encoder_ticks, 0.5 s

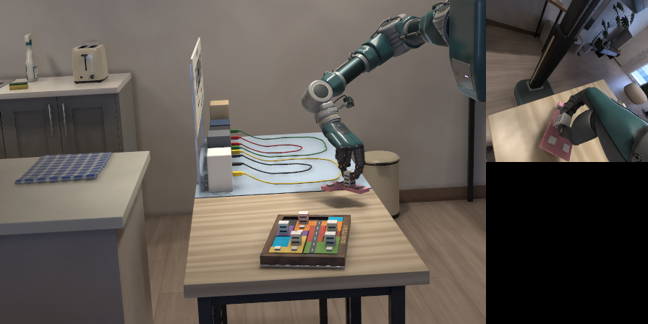R joints 57 78 -86 109 111 -72 -107, 313 -277 78, 0 -1 -100, -60 80 -1, 17, tips 15 29 124, 24 61 126, 6 62 126, -10 42 56, -22 41 51. Torso joints 813. Base. Camera 599 1691 604, 0 -97 -24, -100 2 -5
2697,2932,1065,3286,3316,1229,835,17,15,29,124,24,61,126,6,62,126,-10,42,56,-22,41,51,813,0,0,2048

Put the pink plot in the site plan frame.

2818,2656,1056,3197,3298,1074,864,3,16,42,121,23,54,124,6,56,123,-10,42,56,-21,41,52,812,0,0,2048
